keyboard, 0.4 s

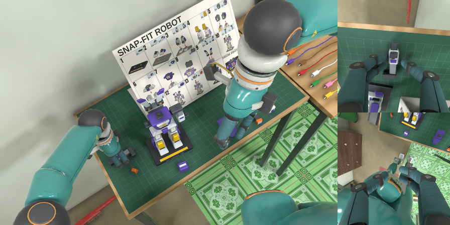R 55 515 219, -19 95 -24, 58 31 75, 23, tips 0 -20 145, 12 19 147, -12 20 147. L -271 870 320, 2 100 -2, -55 3 83, 30, tips 0 25 145, 12 -23 147, -12 -22 147. Base. Camera 898, -11 88 47, 99 12 0

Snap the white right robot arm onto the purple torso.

R> x1 L> f5 x15 thumb 0 -6 0 index 0 7 0 middle 0 7 0
